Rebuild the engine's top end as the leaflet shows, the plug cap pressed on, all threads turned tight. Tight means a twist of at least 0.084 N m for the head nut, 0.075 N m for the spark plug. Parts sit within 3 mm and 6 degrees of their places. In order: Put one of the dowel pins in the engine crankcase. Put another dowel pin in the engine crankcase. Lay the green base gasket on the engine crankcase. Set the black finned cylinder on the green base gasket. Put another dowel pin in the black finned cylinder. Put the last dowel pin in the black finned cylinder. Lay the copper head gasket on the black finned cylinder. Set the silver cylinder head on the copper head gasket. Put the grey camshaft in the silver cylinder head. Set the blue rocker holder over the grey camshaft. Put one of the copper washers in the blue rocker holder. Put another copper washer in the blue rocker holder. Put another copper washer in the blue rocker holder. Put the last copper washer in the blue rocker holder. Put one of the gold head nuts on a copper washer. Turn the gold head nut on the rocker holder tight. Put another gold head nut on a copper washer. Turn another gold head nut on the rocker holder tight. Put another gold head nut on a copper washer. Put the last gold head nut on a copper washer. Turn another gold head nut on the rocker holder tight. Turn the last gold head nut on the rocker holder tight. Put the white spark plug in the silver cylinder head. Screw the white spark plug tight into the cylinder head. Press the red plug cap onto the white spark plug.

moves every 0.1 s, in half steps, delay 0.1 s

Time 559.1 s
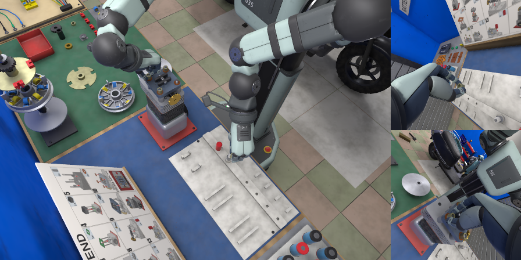C561 R471657379500600499569501573001t513530604i514550605m505536557r492534550e485601426 L531670325500600500491500600003t514472604i513451605m506462553r491464547e569572345

R502498505500542500500
R502498505500574500500
R503498506500594500500m500501498r500501499
R503498506500600500500
R502498505500602500500
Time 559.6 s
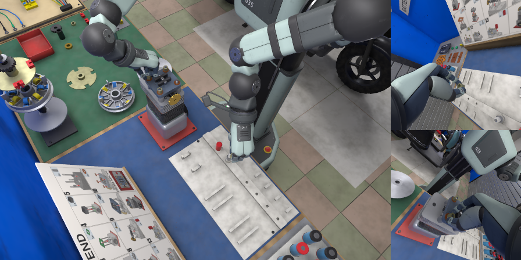C561 R471657379500600500595500530002t512530604i514550605m505537554r492534548e480595434 L531670325500600500491500600003t514472604i513451605m506462553r491464547e569572345

R503498504500602500500
R503498504500602500500t504511497r500501499e476456580
R503498504500602500500
R503498504499600502500
R504498502499600502500
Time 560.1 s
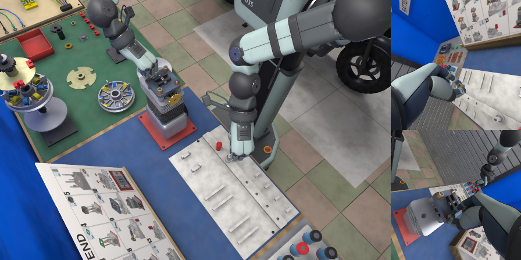C561 R471657380500600500580500440002t511530604i514550605m505537553r492535547e473581455 L531670325500600500491500600003t514472604i513451605m506462553r491464547e569572345

R504498502500602500500
R504498502500602500500
R501498503500602500500
R501498503502602501500 L504498502
R502500501502602501500e544472455
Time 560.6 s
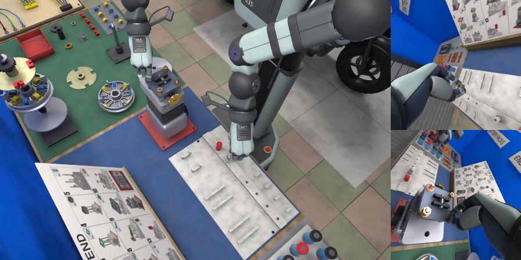C561 R471656380501600500498500400001t512531604i514551605m505537553r492536547e476572466 L531670325500600500491500600003t514472604i513451605m506462553r491464547e569572345

R502500501501602503500
R501498503501602503500
R499498502502602501500
R499498502500602500500
R499498502499602502500
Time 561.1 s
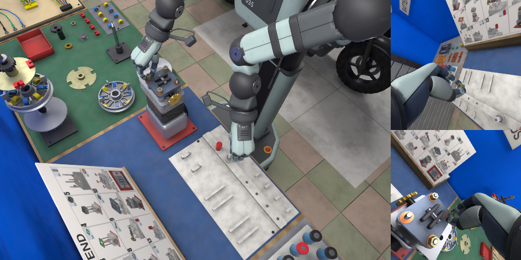C561 R472657380501600500418500442001t514531604i514551605m505537553r492536547e492566448 L531670325500600500491500600003t514472604i513451605m506462553r491464547e569572345

R498498504499604502500
R498496504499604502500e534562416
R501498503500580500500e511564436
R500498504500538500500
hold
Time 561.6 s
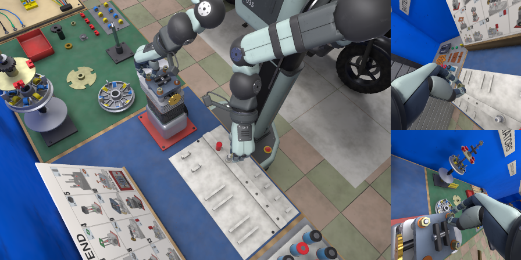C561 R472657379500600499404501528002t513530605i514551605m505537553r492536547e503577428 L531670325500600500491500600003t514472604i513451605m506462553r491464547e569572345

hold
R500498504500500500500
hold
hold
hold
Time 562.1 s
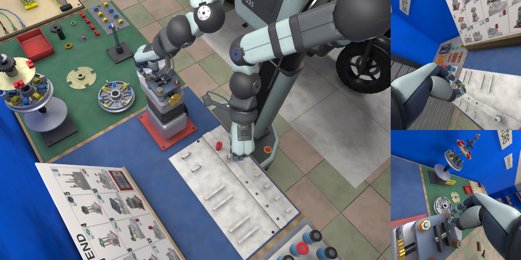C561 R472657379500600499405501532002t514530605i514551605m505537553r492536547e504578427 L531670325500600500491500600003t514472604i513451605m506462553r491464547e569572345

hold
R498496504
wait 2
R497496505t502508497i501493498
R497494505t500503499i500497499
R498488504t500501500i500501500
R498486504500494500500t500501500 Lt501490497
R500490504500456500500t501500500i500502500e494466533
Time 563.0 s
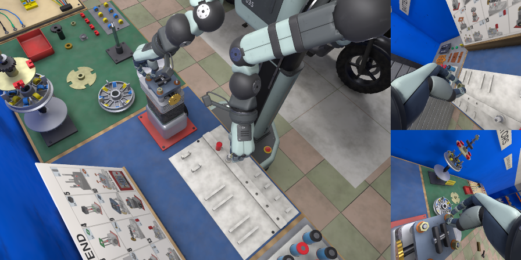C561 R471655379500600499405500531005t513527605i514551605m505537553r492536547e504578427 L531670325500600500491500600003t514472604i513451605m506462553r491464547e569572345

R500496504500418500500i500502500e473448565
R501498507498400499500t501498499i500504500
R501500507498396499500t500497499i500503500
R502502505498396499500i500501500
R504502502499396497500t499497500m500499504r500499503
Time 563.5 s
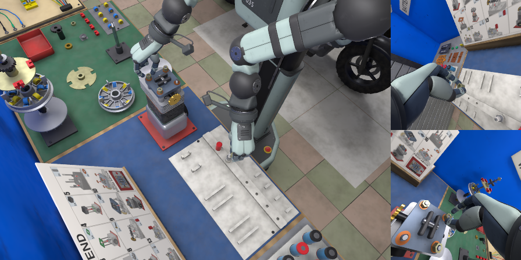C561 R471654380500600500411500454009t514525604i514554605m505537553r492536547e495567444 L531669325500600500491500600003t514472604i513451605m506462553r491464547e569572345

R503498499500396500500i499500500m500499506r500498505
R502498501500396500500i499501500m500499507r500498505
R503500504498394499500m500500504r500499505
R501500503498394499500m500501503r500500504
R499498502498394499500m500500502
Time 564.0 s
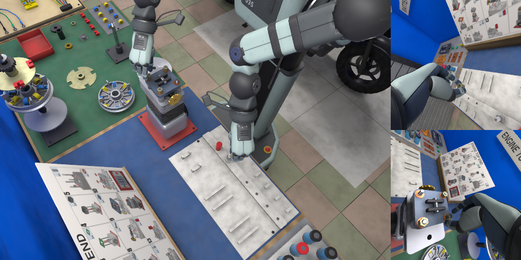C561 R471655380500600500487500401010t513523605i513555605m505536560r492533553e478570465 L531670325500600500491500600003t514472604i513451605m506462553r491464547e569573345

R502498501498394499500m500500502
R503498499498396499500
R502500501499396502500
R504500502499396502500
R505500503500396500500
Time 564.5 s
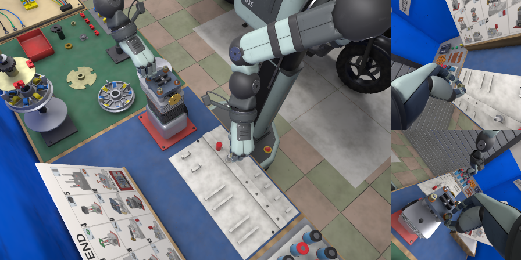C561 R471655380500600499575500434011t513523605i513555605m505536562r492534555e473579460 L531670325500600500491500600003t514472604i513451605m506462553r491464547e569573345

R504498505501396498500
R503498504500396500500
R501498503500396500500e534556414
R503498504500396500500
R505498503500396500500
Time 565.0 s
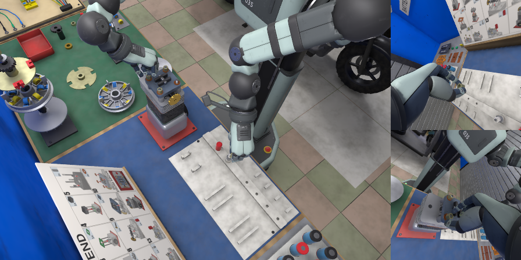C561 R471654379500600499597500525011t513523605i513555605m505536562r492534555e479591438 L531670325500600500491500600003t514472604i513451605m506462553r491464547e569572345

R504500505500404500500
R502506505502440501500
R501512507502478501500
hold
R501502507
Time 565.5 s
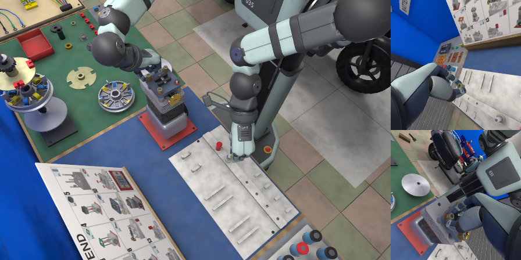C561 R471656379500600500568500573011t513523605i513555605m505536562r492534555e486600426 L531670325500600500491500600003t514472604i513451605m506462553r491464547e569572345

hold
hold
hold
L501498503
R503500504
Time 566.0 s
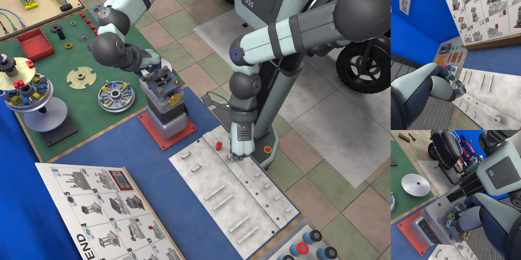C561 R471656380500600500569500573011t513523605i513555605m505536562r492534555e486600426 L531670325500600500491500600003t514472604i513451605m506462553r491464547e569572345

R504500505
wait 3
Rt500504500i500499501
R500498504t500505500i500497501
Ri500496500
Rt499505500i500494500
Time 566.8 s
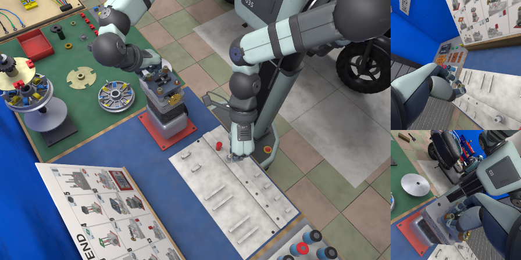C561 R472656379500600500569500573008t513525605i513555606m505536562r492534555e486600426 L531670325500600500491500600003t514472604i513451605m506462553r491464547e569572345

Rt500503499i501495499
Rt500507498i501492498m500500498r500500498
Rt501511496i502489496m500500497
Rr500500497
Rt501511496i502489496m500500497
Rr500500498
Rt501511497m500500497r500500498
Rr500500498
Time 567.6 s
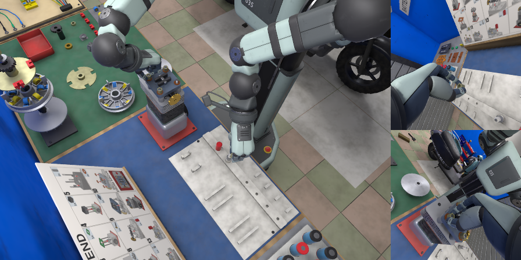C561 R472657379500600500569500573002t513529604i514550605m505536558r492534552e486600426 L531670325500600500491500600003t514472604i513451605m506462553r491464547e569572345

R502498505498506499500
R502498505498518499500m500500498r500500498
R502500505500544500500
R502500505502580501500
R502500505500604500500m500501498r500501499
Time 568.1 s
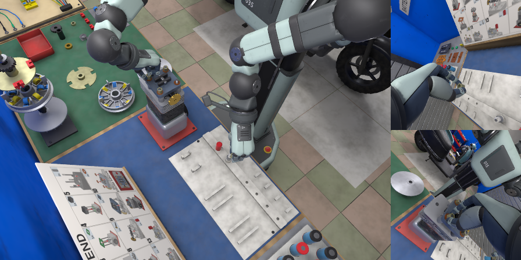C561 R472657379500600500584500554002t513529604i514549605m505537555r492534549e484599428 L531670325500600500491500600003t514472604i513451605m506462553r491464547e569572345

R502498505500610500500
R502498505500610500500
R503500504500612500500t503511496r500501499
R503500504500612500500
R501498503500612500500e478470586
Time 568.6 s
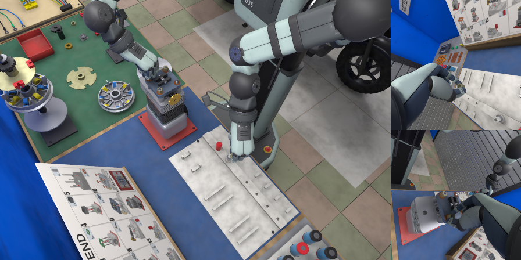C561 R472657380500600500589500455002t511529604i514549605m505538553r492535548e474585449 L531670325500600500491500600003t514472604i513451605m506462553r491464547e569572345

R501500503500612500500
R501500503502610501500
R503498504502610501500t504511497r499501499
R501500503502612501500
R501500503501612503500
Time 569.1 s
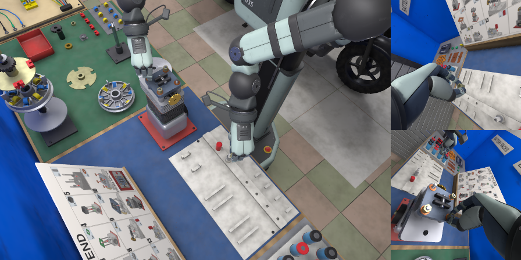C561 R472656380501600500507500400002t512530604i514551605m505538553r491536547e473576467 L531670325500600500491500600003t514472604i513451605m506462553r491464547e569572345

R503500504501612503500e546468445
R501500503502612501500
R501500503502612501500
R501500503501614503500
R501498503501614503500
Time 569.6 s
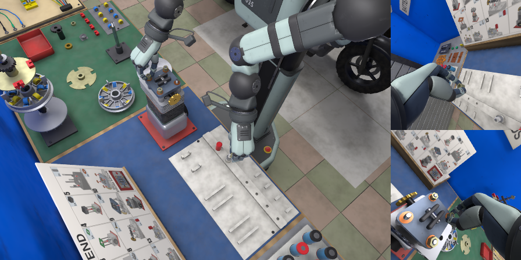C561 R472657380501600500418500443002t514530604i514551605m505538553r491536546e487568452 L531670325500600500491500600003t514472604i513451605m506462553r491464547e569572345

R499498502502612501500
R498498504500610500500
R500498504499588502500e535556428
R500498504499546502500
hold
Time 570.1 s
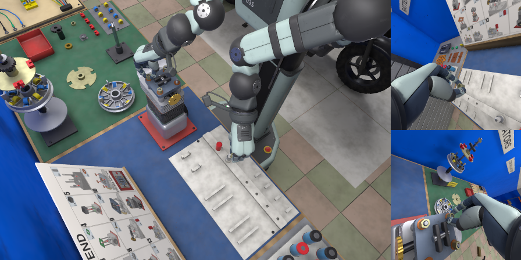C561 R472657379500600499405500530002t513529604i514550605m505537553r491536546e503577428 L531670325500600500491500600003t514472604i513451605m506462553r491464547e569572345

hold
hold
Rt501506498i500494498
R501494503t500501500i500499500
R500490504t499500500i500501500
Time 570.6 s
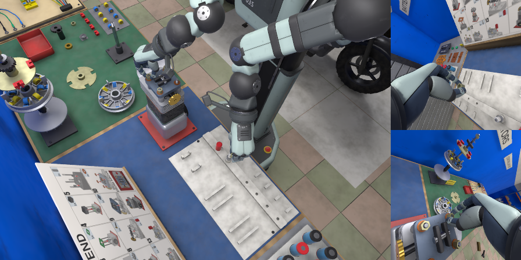C561 R472657380500600499405500532003t514529605i513550605m505537553r491536546e503578427 L531670325500600500491500600003t514472604i513451605m506462553r491464547e569572345

R500486504500492500500t500499500
R500488504500456500500i500501500e494464533
R500496504500418500500t500499500i500501500e474448563
R501500507498400499500t500496500i500504500
R502500505499396497500
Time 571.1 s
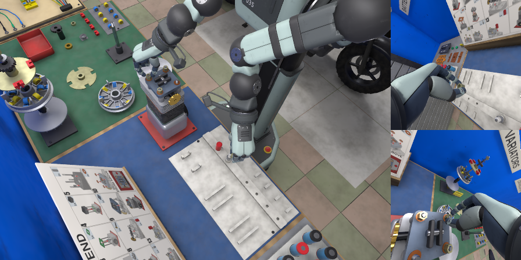C561 R471655380500600500400500491005t513527605i514552605m505537553r491536546e501571434 L531670325500600501491499600003t514472604i513451605m506462553r491464547e569572345

R501500503499396497500m500500502r500499502
R502500501498396499500m500500505r500499504
R502498501498396499500i499501500r500499504
R503498504498396499500m500500504r501499505
R503500504498396499500m500501503r501499504
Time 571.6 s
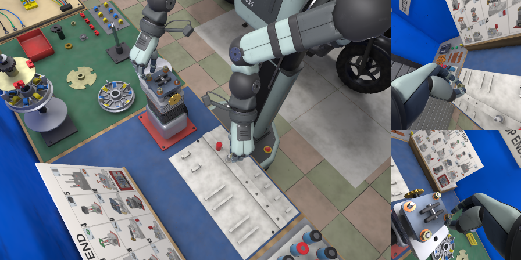C561 R472655380500600500451500413010t513523605i513555605m505537557r491535550e484567458 L531670325500600500491500600003t514472604i513451605m506462553r491464547e569572345

R501500503498396499500m500500502r500499504e449544537
R500498500498394499500m500500502
R500498500497394501500
R502498501499394502500m500500502r500500501
R504500502500396500500
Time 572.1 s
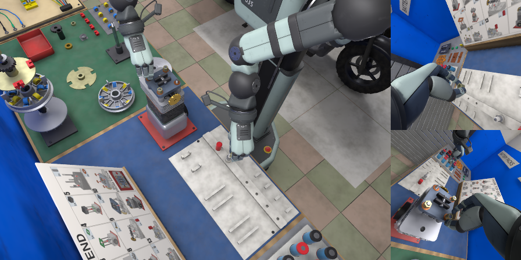C561 R471655380500600499544499410011t513523605i513556605m505537560r491534555e473576466 L531669325500600500491500600003t514472604i513451605m506462553r491464547e569572345

R504500502500396500500
R504498502498396499500m500499501
R504498505500396500500
R503500504500396500500
R503500504500396500500
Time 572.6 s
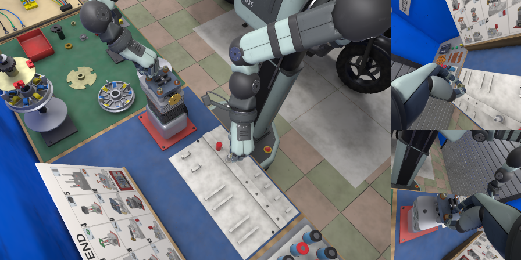C561 R471655380500600499599500486010t513523605i513556605m505536562r491534555e475586447 L531670325500600500491500600003t514472604i513451605m506462553r491464547e569572345

R503498504500396500500e540556419
R503498504500396500500
R504498505500404500500
R504506505502440501500
R503512506502478501500
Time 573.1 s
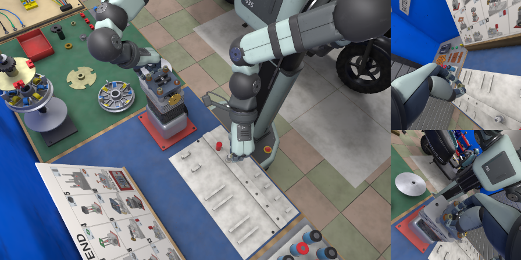C561 R472655379500600499571500570010t513523605i513556605m505536562r491534555e485598428 L531670325500600500491500600003t514472604i513451605m506462553r491464547e569572345

R501510507
hold
hold
hold
Rt499502500i500498500
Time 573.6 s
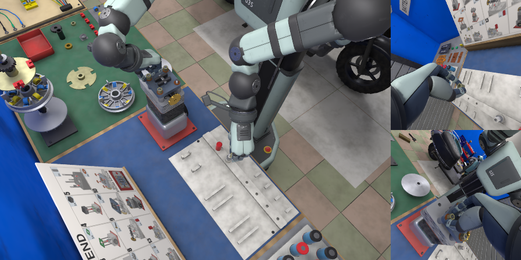C561 R472657380500600500568500573010t513523605i513556605m505536562r491534555e486600426 L531670325500600500491500600003t514472604i513451605m506462553r491464547e569572345

Rt499506500i500495500
Rt500506500
Rt500505500i500495500
Rt500503499i500498499
Rt501507497i501494498m500500498r500500498
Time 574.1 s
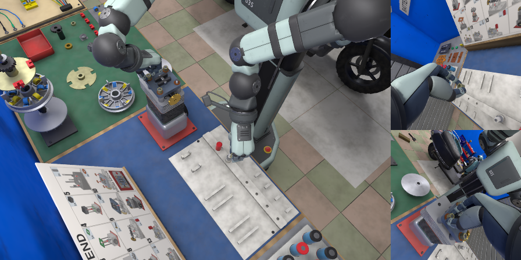C561 R472657379500600500569500573003t512528605i513550605m505536562r491534555e487600426 L531670325500600500491500600003t514472604i513451605m506462553r491464547e569572345

Rt502511496i502491496m500500497
Rr500500497
Rt501511497i501491497m500500497
R502498505m500500497r500500498
Rr500500498
Rm500500497r500500498
R502498505498502499500 Lt500489497i502512496
R502498505500512500500m500500497r500501498
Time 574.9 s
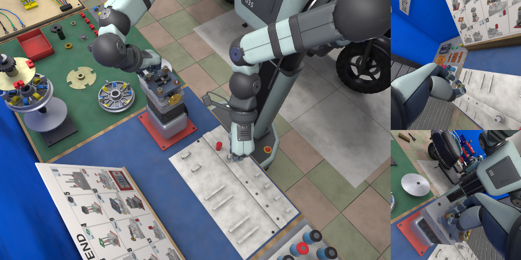C561 R472657379500600500569500573002t513529604i513550605m506537557r491534551e487600426 L531670325500600500491500600003t514472604i513451605m506462553r491464547e569572345

R502498505500528500500
R502498505500558500500
R502498505499586502500m500501499r500501498
R502498505500598500500
R502498505500600500500
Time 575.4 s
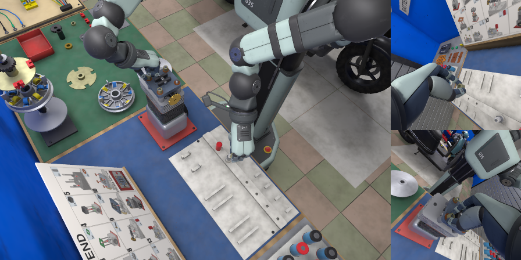C561 R472657379500600500592500539002t512529604i513550605m506537554r491535548e482595432 L531670325500600500491500600003t513472604i514451605m506462552r491464547e569572345

R503498504500602500500
R503498504500602500500
R503498504500600500500t504511496
R503498504500600500500e479474579
R503498504500602500500
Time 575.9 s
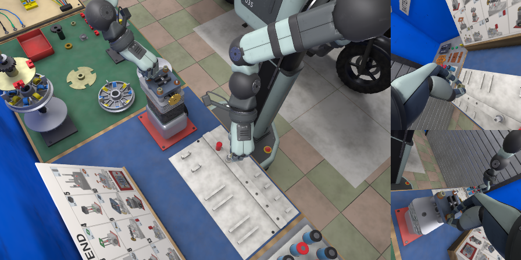C561 R472657380500600500586500448002t511529604i513549605m506538553r491536547e473583453 L531670325500600500491500600003t513472604i514451605m506462552r491464547e569572345

R502500501499602502500
R502500501501602503500
R504498502502602501500
R504498502500600500500e522474493
R502500501500600500500t504509497i502489496
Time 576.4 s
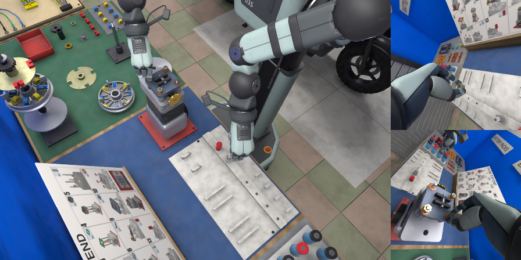C561 R472657380500600500507500400002t512530604i513551605m506538553r491536547e474575467 L531669325500600500491500600003t513472604i514451605m506462552r491464547e569572345

R501500503502602501500 Lt502489497i501511496
R501500503502602501500
R504500502501602503500
R504498502502602501500t500509498i501490497
R502498501502602501500e564518403
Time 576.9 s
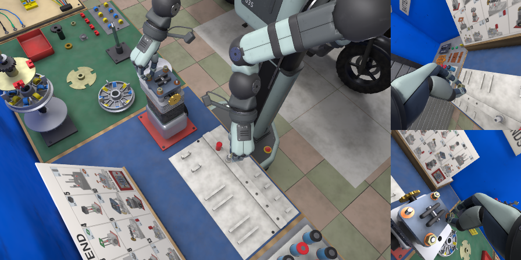C561 R472657380501600499424500435002t514530604i513551605m506538553r491536547e487568452 L531670325500600500491500600003t513472604i513451605m506462552r491464547e569572345

R501498503502604501500
R501500503502604501500
R501498503499596502500e547556418
R503498504499560502500
hold
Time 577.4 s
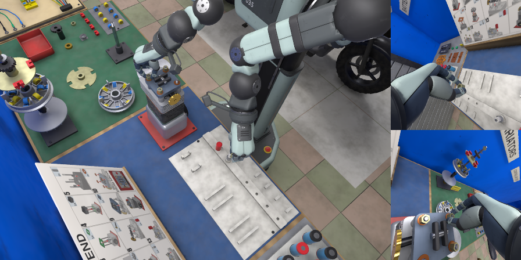C561 R472657379500600499403500523002t512529605i513550605m506538553r491536547e502577429 L531670325500600500491500600003t513472604i513451605m506462552r491464547e569572345

R502498505500502500500
hold
Rt501507497i501492497
R501498503t500502499i500497499
R500496504t499500500i500501500
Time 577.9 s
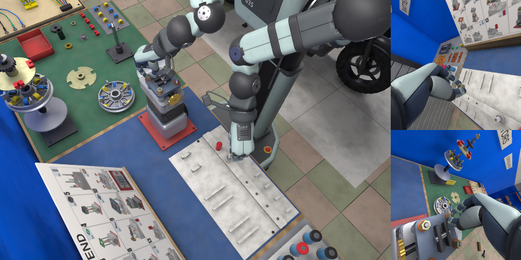C561 R472657379500600499405500532002t513530604i513551605m506538553r491536547e504578427 L531670325500600500491500600003t513472604i513451605m506462552r491464547e569572345

R500490504t500499500
R500486504500492500500t500499500i500501500
R500490504500458500500t500499500i500501500e491466531
R500496504500418500500t500497500i500503500e469450563
R501498507498400499500t500495500m500500502r500499504
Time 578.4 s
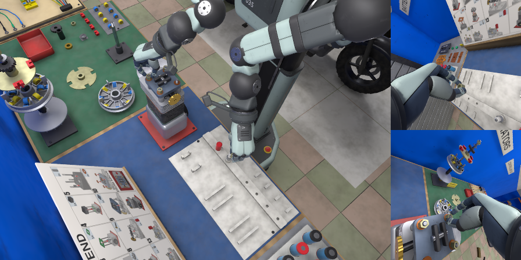C561 R472655379500600500402500519005t512528604i513552605m506538553r491536547e503575430 L531670325500600501491500600003t513472604i513451605m506462552r491464547e569572345

R502500505499396497500m500499506
R500500504498396499500m500500505r500499505
R501500503498396499500m500498504r500499504
R502500501498396499500m500499503r500499504
R502498501500396500500m500499503
